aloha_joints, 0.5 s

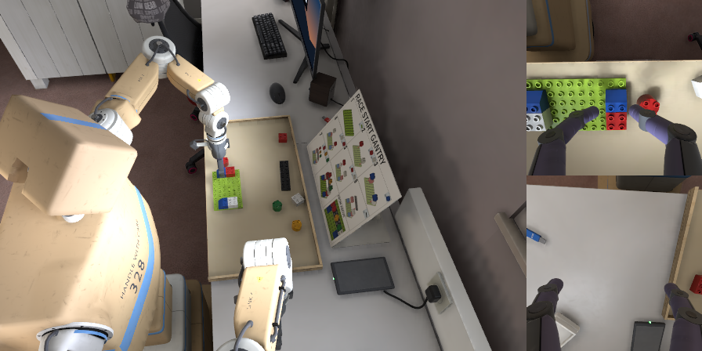R joints 106 12 -98 94 -84 13 82, 390 -123 153, 0 0 -100, 0 100 0, 126, tips 0 -74 146, 0 74 147. L joints 105 71 -117 123 -75 -5 51, 288 414 59, 1 0 -100, -2 100 0, 38, tips 0 27 145, 0 -27 146. Torso joints 435. Base. Camera 333 -420 1110, 7 59 -80, 99 -12 -1
[1.833, 1.242, -2.050, 2.140, -1.301, -0.090, 0.885, 0.30, 0.000, 0.027, 0.145, 0.000, -0.027, 0.146, 1.853, 0.208, -1.714, 1.648, -1.461, 0.228, 1.436, 1.00, 0.000, -0.074, 0.146, 0.000, 0.074, 0.147, 0.435, 0.000, 0.000, 0.000]

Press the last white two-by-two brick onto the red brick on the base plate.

[1.808, 0.910, -1.993, 1.880, -1.260, -0.016, 1.138, 0.30, 0.000, 0.028, 0.146, 0.000, -0.027, 0.147, 1.848, 0.207, -1.717, 1.648, -1.457, 0.223, 1.437, 1.00, 0.000, -0.074, 0.146, 0.000, 0.074, 0.147, 0.437, 0.000, 0.000, 0.000]
